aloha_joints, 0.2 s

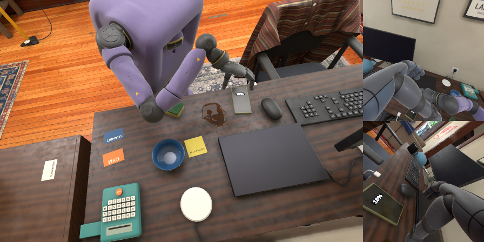R joints 83 25 -57 116 31 -97 37, 596 -104 142, 29 -19 -94, 89 40 19, 83, tips 17 -11 104, 26 92 107, 7 92 107. L joints 112 25 -36 99 89 -90 84, 496 39 453, -20 -75 -64, -98 21 6, 83, tips 17 11 104, 26 -92 107, 7 -92 107. Torso joints 159. Camera 737 -581 713, -35 36 -87, 81 58 -9
[1.962, 0.441, -0.628, 1.732, 1.552, -1.568, 1.461, 1.00, 0.017, 0.011, 0.104, 0.026, -0.092, 0.107, 0.007, -0.092, 0.107, 1.447, 0.442, -0.998, 2.020, 0.532, -1.698, 0.643, 1.00, 0.017, -0.011, 0.104, 0.026, 0.092, 0.107, 0.007, 0.092, 0.107, 0.159]

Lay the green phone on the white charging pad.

[1.962, 0.441, -0.628, 1.732, 1.551, -1.567, 1.461, 1.00, 0.017, 0.011, 0.104, 0.026, -0.092, 0.107, 0.007, -0.092, 0.107, 1.454, 0.358, -1.067, 1.920, 0.545, -1.669, 0.559, 1.00, 0.017, -0.011, 0.104, 0.026, 0.092, 0.107, 0.007, 0.092, 0.107, 0.159]
